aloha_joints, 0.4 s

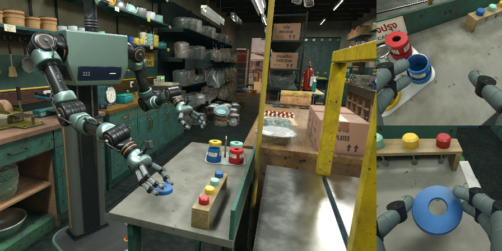R joints 29 -5 60 11 -34 62, 757 -149 77, 81 19 -56, 30 -94 12, 55, tips 0 -41 145, 12 25 146, -12 36 147. L joints -15 23 128 17 -56 98, 514 269 165, 81 -12 -57, -14 -99 0, 76, tips 0 47 145, 12 -46 147, -12 -46 147. Torso joints 778. Base. Camera 1362 -679 461, -67 71 -23, 72 69 3
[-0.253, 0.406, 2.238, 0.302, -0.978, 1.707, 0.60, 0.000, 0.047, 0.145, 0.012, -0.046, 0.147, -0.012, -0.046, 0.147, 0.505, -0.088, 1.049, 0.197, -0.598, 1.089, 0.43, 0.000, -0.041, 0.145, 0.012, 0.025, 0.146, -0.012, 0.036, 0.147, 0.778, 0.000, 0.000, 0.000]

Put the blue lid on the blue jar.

[-0.253, 0.406, 2.237, 0.302, -0.978, 1.707, 0.60, 0.000, 0.047, 0.145, 0.012, -0.046, 0.147, -0.012, -0.046, 0.147, 0.514, -0.105, 1.311, 0.126, -0.865, 1.165, 0.34, 0.000, -0.040, 0.146, 0.012, 0.029, 0.146, -0.012, 0.030, 0.146, 0.778, 0.000, 0.000, 0.000]
